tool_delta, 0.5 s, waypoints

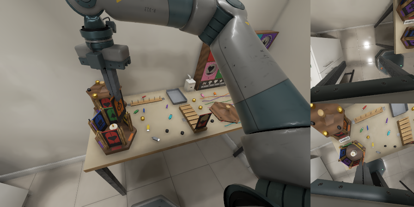R -137 244 305, 0 100 0, 97 0 -24, 1. L -624 231 158, 0 100 0, 96 0 28, 128. Base. Head -16 42. Camera 527, 0 67 74, 100 0 0

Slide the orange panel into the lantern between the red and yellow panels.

R500500597500500500499 L500500500500500500500 B500500500
